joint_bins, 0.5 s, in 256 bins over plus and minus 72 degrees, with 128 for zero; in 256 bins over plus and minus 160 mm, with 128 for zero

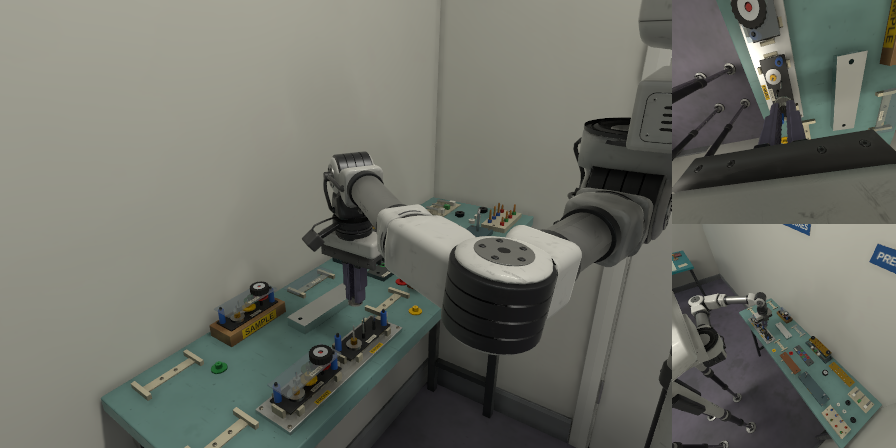R joints -88 91 86 125 87 93 53, 598 171 912, 1 0 -100, 100 0 1, 9. Torso joints 624. Base. Camera 160 734 1347, 60 -70 -39, -78 -63 -5

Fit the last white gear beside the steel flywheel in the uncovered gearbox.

126 126 129 127 130 128 130 0 128 128 128 128
